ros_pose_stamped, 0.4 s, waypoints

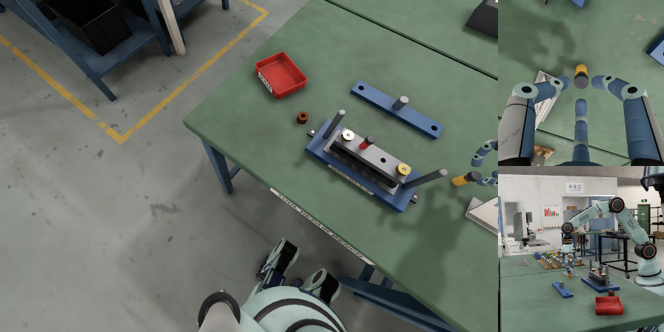R 490 -82 80, 0 0 -100, 100 2 0, 34, tips 0 -25 147, 22 12 147, -22 13 146. Base. Camera 25 245 534, 28 23 -93, 62 -78 0
pose: {position: {x: 0.4901, y: -0.0825, z: 0.0803}, orientation: {x: 0.701, y: 0.713, z: -0.003, w: 0.000}}
gripper: {position: 0.0341}
thumb: {thumb_x: 0.0000, thumb_y: -0.0252, thumb_z: 0.1467}
index: {index_x: 0.0217, index_y: 0.0124, index_z: 0.1470}
middle: {middle_x: -0.0216, middle_y: 0.0126, middle_z: 0.1464}
base: {forward: 0.0000, left: 0.0000, turn_left: 0.000}

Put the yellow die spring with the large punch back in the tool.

pose: {position: {x: 0.4908, y: -0.0817, z: 0.0340}, orientation: {x: 0.702, y: 0.713, z: -0.003, w: 0.002}}
gripper: {position: 0.0344}
thumb: {thumb_x: 0.0000, thumb_y: -0.0252, thumb_z: 0.1470}
index: {index_x: 0.0219, index_y: 0.0124, index_z: 0.1472}
middle: {middle_x: -0.0221, middle_y: 0.0132, middle_z: 0.1469}
base: {forward: 0.0001, left: -0.0002, turn_left: 0.000}
